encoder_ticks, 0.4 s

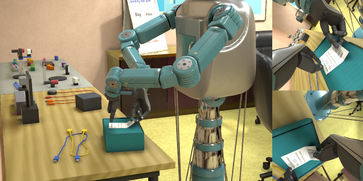R joints 72 7 -109 90 52 -43 -92, 410 105 880, 70 46 -54, -67 16 -72, 0, tips 16 45 123, 16 56 124, 7 45 63. L joints 52 25 -58 71 84 -66 -76, 500 96 891, 16 -3 -99, 19 98 0, 0, tips 15 -36 124, 16 -58 126, 6 -44 74. Torso joints 395. Base. Camera 889 1803 1416, -27 -93 -23, -96 28 -2
2863,2123,811,3077,2640,1555,996,0,16,45,123,16,56,124,7,45,63,2642,2333,1387,2852,3009,1301,1178,0,15,-36,124,16,-58,126,6,-44,74,395,0,0,2048

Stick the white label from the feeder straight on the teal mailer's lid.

2863,2125,811,3079,2639,1555,997,1,16,50,121,17,50,122,7,45,63,2617,2386,1419,2845,3041,1298,1118,0,15,-36,124,16,-58,126,6,-44,74,395,0,0,2048
